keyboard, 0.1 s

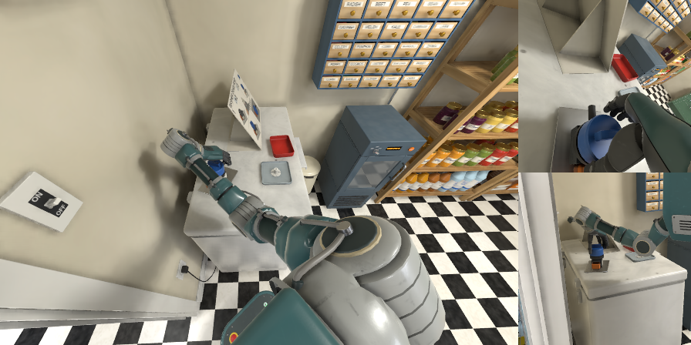R -189 551 491, -1 100 1, 76 0 65, 87, tips 15 -4 124, 21 98 125, 4 98 125, -13 98 121, -28 98 105. Base. Head -40 50. Camera 651, 0 77 64, 100 0 0

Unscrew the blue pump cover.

> e8 x17 thumb 0 6 0 index 0 -6 0 middle 0 -5 0 ring 0 -5 0 little 0 -5 0
